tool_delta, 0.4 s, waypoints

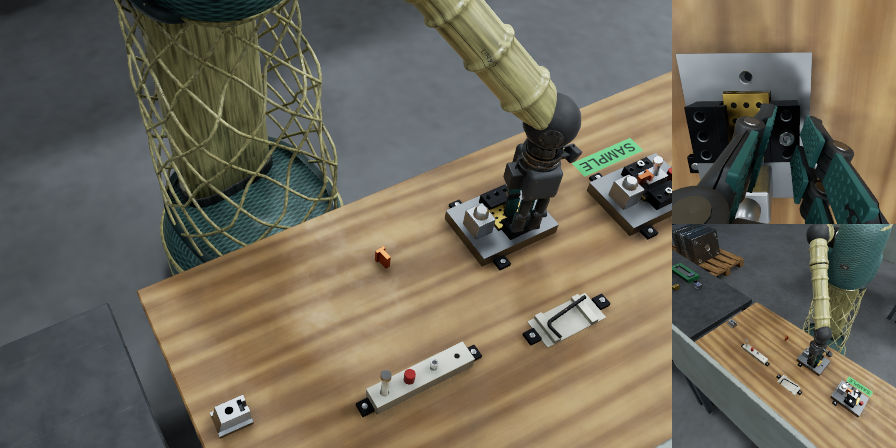R 330 1055 834, 0 100 0, 18 0 -98, 26. Base. Camera 1123, 0 79 61, 100 0 0

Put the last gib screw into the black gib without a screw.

R465539467500500494501
